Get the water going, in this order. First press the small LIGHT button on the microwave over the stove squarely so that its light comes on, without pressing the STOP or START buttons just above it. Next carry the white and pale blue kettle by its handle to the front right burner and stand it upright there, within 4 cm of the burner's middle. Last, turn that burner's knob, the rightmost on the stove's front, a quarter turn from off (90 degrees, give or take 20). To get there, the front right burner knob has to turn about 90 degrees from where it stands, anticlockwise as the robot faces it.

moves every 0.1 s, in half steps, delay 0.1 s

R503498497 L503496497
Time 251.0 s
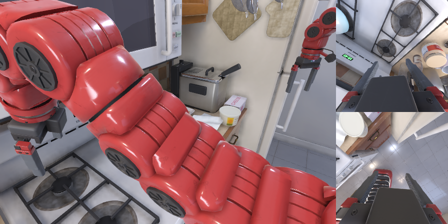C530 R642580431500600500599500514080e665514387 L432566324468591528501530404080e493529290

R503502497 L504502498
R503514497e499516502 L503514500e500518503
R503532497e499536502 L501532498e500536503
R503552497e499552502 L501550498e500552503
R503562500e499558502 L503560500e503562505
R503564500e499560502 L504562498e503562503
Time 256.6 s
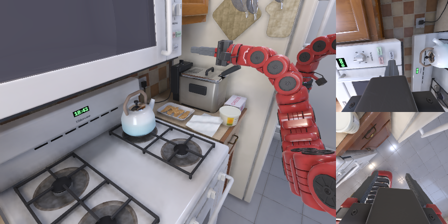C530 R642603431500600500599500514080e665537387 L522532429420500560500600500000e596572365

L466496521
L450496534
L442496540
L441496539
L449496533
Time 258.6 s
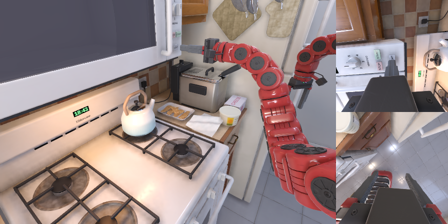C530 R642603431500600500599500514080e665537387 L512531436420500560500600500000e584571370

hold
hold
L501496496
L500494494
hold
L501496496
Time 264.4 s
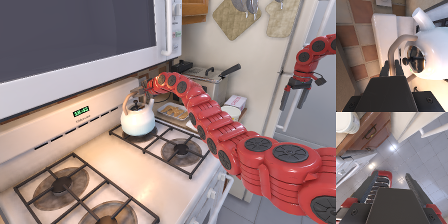C530 R642603431500600500599500514080e665537387 L455586449427542554534591474015e528569368

L523458482
L531460476
L532468475
L527478481
L516488484
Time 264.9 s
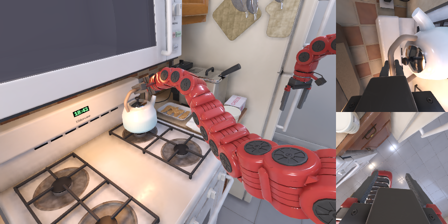C530 R642603431500600500599500514080e665537387 L458580447428542555534591474015e531569367

hold
hold
hold
hold
hold
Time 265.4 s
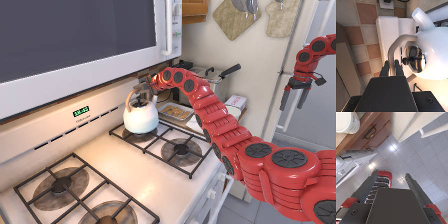C530 R642603431500600500599500514080e665537387 L460580445427542554534591474015e532570367

hold
hold
L505488494
hold
hold
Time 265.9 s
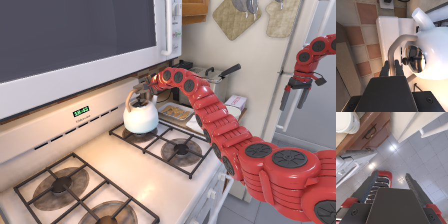C530 R642603431500600500599500514080e665537387 L460579445427542554534591474015e533570367

hold
L505490497503500503500
L505490497
L507488495
L516488487
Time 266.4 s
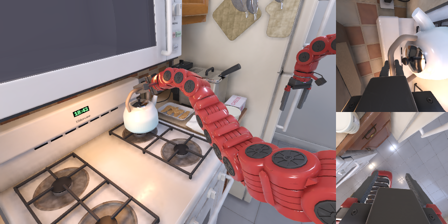C530 R642603431500600500599500514080e665537387 L460579445427541554533591475015e533571367

L529488478
L545488465
L560490454
L576490441
L591492433
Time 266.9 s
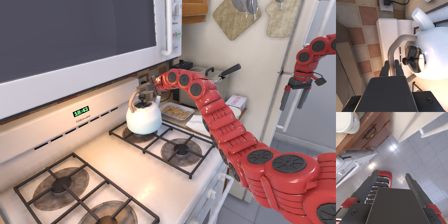C530 R642603431500600500599500514080e665537387 L466578441428541555533591475015e540574366

L603492422
L611492415
L613492412
Re498500506 L613498410e643506474
L609498414
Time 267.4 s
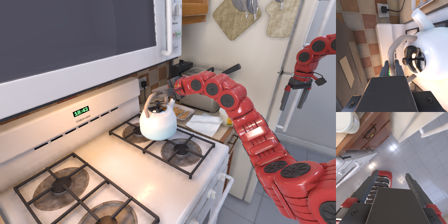C530 R642603431500600500599500514080e665537387 L485577426428541556533591476015e566579362

L602502419
L588508430
L573518441
L550528459e560520467
L535534474
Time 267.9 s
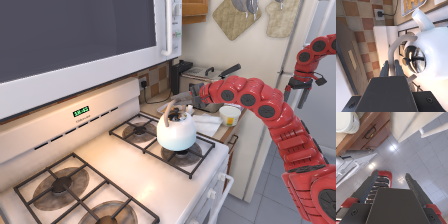C530 R642603431500600500599500514080e665537387 L505579410428541555533591476015e590580355

L519532487
L509526492
L505514494
hold
hold
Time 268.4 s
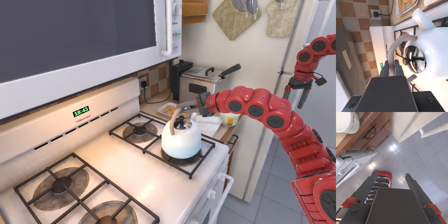C530 R642603431500600500599500514080e665537387 L508586408427541555532591475015e595585350

hold
hold
R500498497500500500460 L501500498498500499520
R500496497500500500460
R500496497500500500460
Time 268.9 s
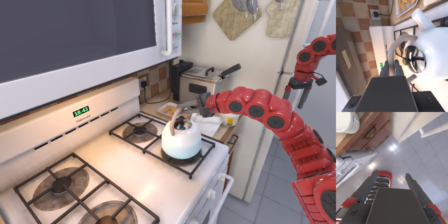C530 R642603431500600500599500514076e665537387 L509586408427541555533591475015e596585350

R500498497500500500474
hold
R500498497
R495502496499502504500 L505494491500498500500
R485512493497508510500 L515486482499492502500
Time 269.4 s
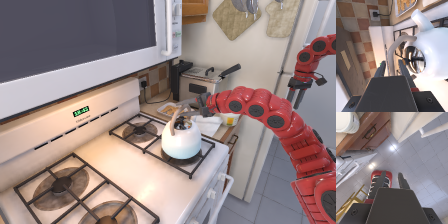C530 R642603431500600500599500514036e665537387 L509586408427542554533591475035e595585350

R469530487490516521500 L527476471496488502500
R455550483484526531500 L536468460493482505500
R440566478476534540500e529560519 L530468449490478502500
R431576476473538548500e534578516 L509472437491474498500e514500512
R425580474470542551500 L478472424490470494500e485480530
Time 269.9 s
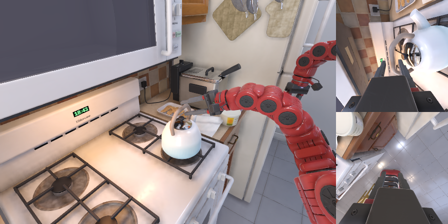C530 R636610429485599493599515501036e667545389 L514582402422542547534591475035e600585351

R421580473470544554500 L450476408488466487500e459466539
R420582471470544554500 L426478398487464484500
R421582470469544552500 L410484395490464484500
R421578470469544552500 L401490401493468484500
R423576467469546552500 L391494406496472486500
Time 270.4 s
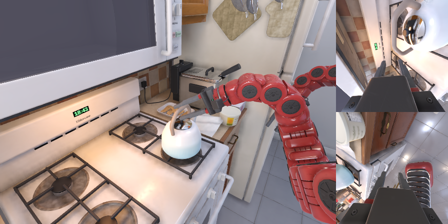C530 R620627424448584483583545467036e673567389 L504578385417550525545586477035e593579357

R423572464468546554500 L389502409498476487500e404466511
R426566461466546553500 L386504412502478488500e407466502
R430562459469546549500 L391506416503480490500
R434556457471544546500 L395504419505482491500
R438550456473544545500 L401506425506484492500
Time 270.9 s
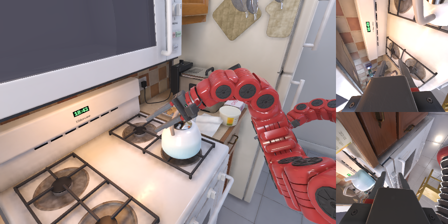C530 R605643417418556487549557434036e673596378 L482578367419558510556581485035e572573360

R441544455474542543500 L406506428506486492500
R445542454475540539500 L411508432505488494500
R443538447473542538500e405596386 L415506433505490494500e411492472
R441538434469544539500e394586371 L418506433505490494500e414492469
R434536420468548541500e384580352 L428506442505492494500e424492470
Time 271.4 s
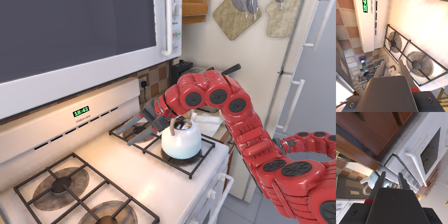C530 R593652408404529506510551415036e657619357 L462580353422562504562578494035e551572356

R432534414465552541500e380562341 L445504454504494495500
R427528410465552541500 L465502470
R428522405465554538500 L483500483
R431516408465552536500
R436512412467548533500
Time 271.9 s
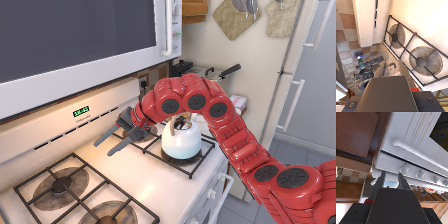C530 R579659392407507536467527409036e632630326 L451581344423564502564577498035e539570351

R448508428472540526500
R460506445478530520500
R476500467486520514500
R489498483
hold
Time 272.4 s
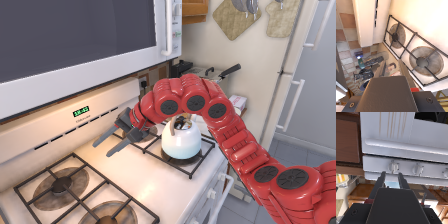C530 R569661378419500558442502419036e613626305 L451582344423564502564577498035e539571351

hold
hold
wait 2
R504496498 L501498498
L501500498
hold
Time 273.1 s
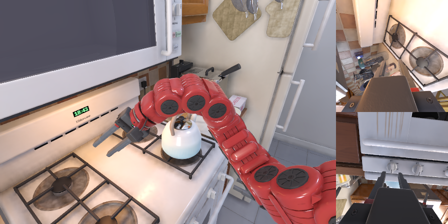C530 R568661377420500560440500420036e612625304 L451582344423564502564577498035e539571351

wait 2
R500496500
R491498508
R479498516
R465500526
R457500532498502499500
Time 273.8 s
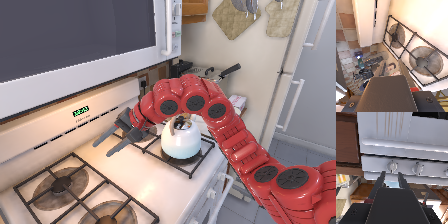C530 R567661378420499560440500420036e612625305 L451582344423564502564577498035e539571351

R457500532
R462500526
R470500520
R479500516
R487498510
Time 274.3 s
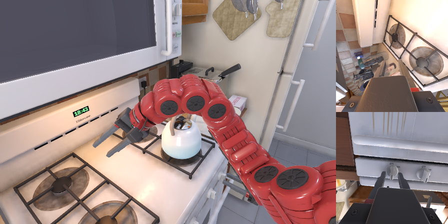C530 R559661384420500560440500420036e611625309 L451582344423564502564577498035e539571351

R493498505
hold
hold
hold
R501496498500500500471
hold
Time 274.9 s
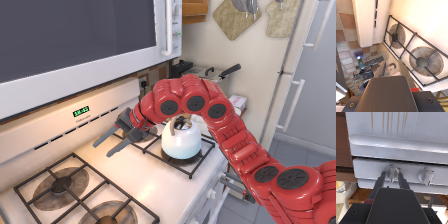C530 R557662386420500561439500420036e610625310 L451582344423564502564577498035e539571351

hold
hold
hold
hold
R501498498512500492500
R503498500533500476500
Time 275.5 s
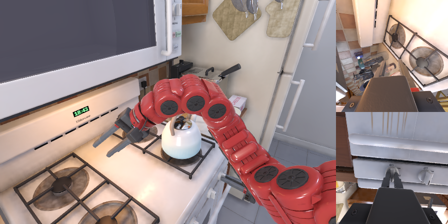C530 R557661386420501560440500420011e610625310 L451582344423564502564577498035e539571351

R503498500556500458500
R503498500576500444500
R503498500591500433500
R503498500603500425500
R503498500607500420500
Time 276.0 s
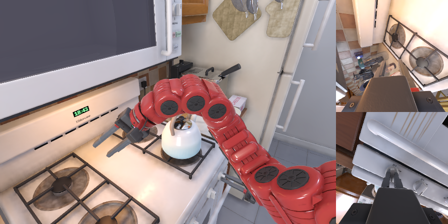C530 R557661386420500560446546429011e612627308 L451582344423564502564577498035e539571351

R503498500606500422500
R503498500596500427500
R503498500585500436500
R503498500565500450500
R503498500539500470500
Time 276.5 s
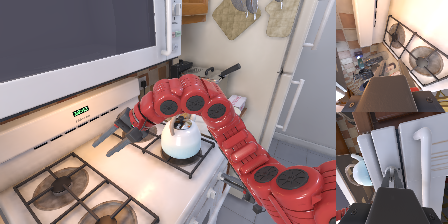C530 R557662386420500560487598483011e614629307 L451582344423564502564577498035e539571351

hold
R503496500507500495500
hold
hold
hold
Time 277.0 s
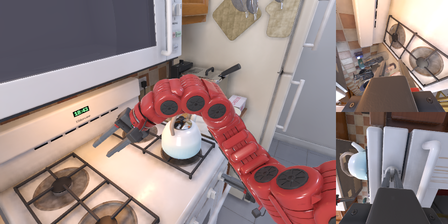C530 R557662386420500560500600500011e615629306 L451582345423564502564577498035e539571351

R503496500500500500524
hold
hold
hold
hold
hold
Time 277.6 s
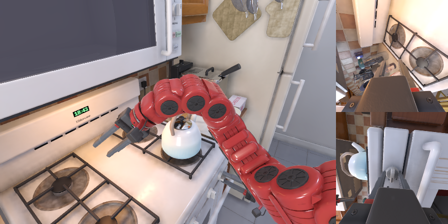C530 R557661386420500560500600500035e615629306 L451582345423564502564577498035e539571351

R503500497
R515498489
R527498481
R546494473
R559490474
R569480490
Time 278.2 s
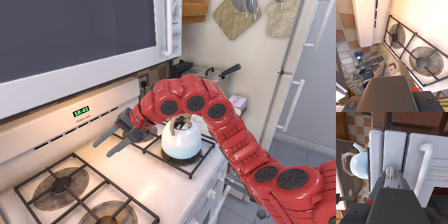C530 R562661383420501560501600500035e615629304 L451582344423564502564577498035e539571351

R579472515
R579466530
R578466537
R562470532
R549476526
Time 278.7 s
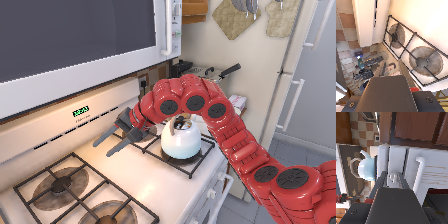C530 R577656386420501560501600500035e619628305 L451582345423564502564577498035e539571351

R528484516
R513490506
hold
hold
hold
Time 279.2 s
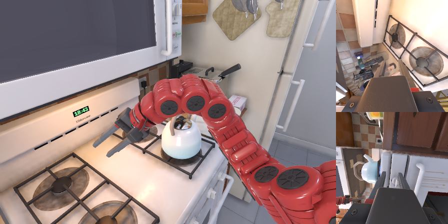C530 R581654389420500560501600500035e622628308 L451582344423564502564577498035e539571351

hold
hold
hold
hold
hold
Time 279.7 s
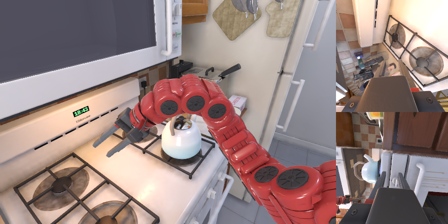C530 R581654389420500560500600500035e622628308 L451582344423564502564577498035e539571351

hold
hold
hold
hold
hold
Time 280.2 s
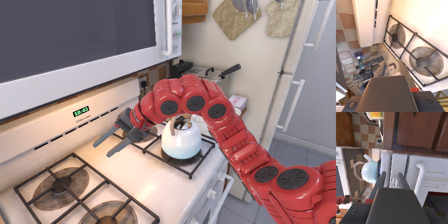C530 R581654389420500560500600500035e622628308 L451582344423564502564577498035e539571351

done
